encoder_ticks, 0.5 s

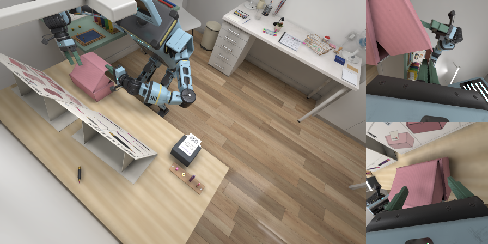R joints 142 42 -91 94 -66 70 53, 586 -124 141, 13 49 -86, 1 -87 -50, 100. L joints 100 49 -62 112 -32 35 18, 494 39 160, -2 -100 0, -6 0 100, 2. Torso joints 242. Base. Camera 936 752 878, -51 -20 -84, -58 79 17
3663,2521,1016,3113,1293,2845,2650,100,3183,2606,1337,3325,1689,2451,2252,2,242,0,0,2048

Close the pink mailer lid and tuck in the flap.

3661,2493,1017,3113,1285,2835,2672,110,3080,2560,1435,3293,1592,2506,1912,0,242,0,0,2048
